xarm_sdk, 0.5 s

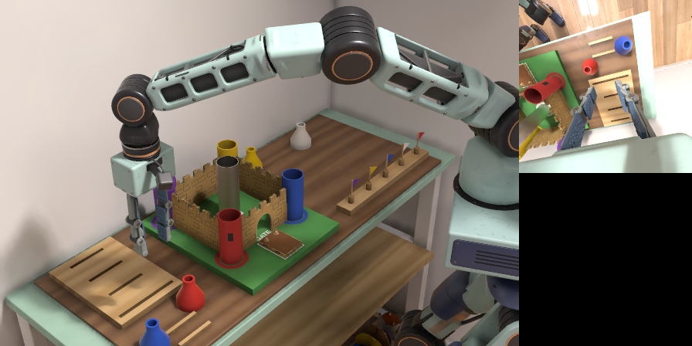R 616 264 182, 0 0 -100, 40 92 0, 44. Base. Camera 96 1203 986, 26 -80 -54, -95 -30 -2
arm.set_servo_cartesian([615.6, 264.0, 182.4, -179.9, 0.3, 156.4])
arm.set_gripper_position(273)
base.move(0.0, 0.0, 0.0)

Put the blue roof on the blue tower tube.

arm.set_servo_cartesian([579.5, 362.0, 121.3, -180.0, 0.2, 156.5])
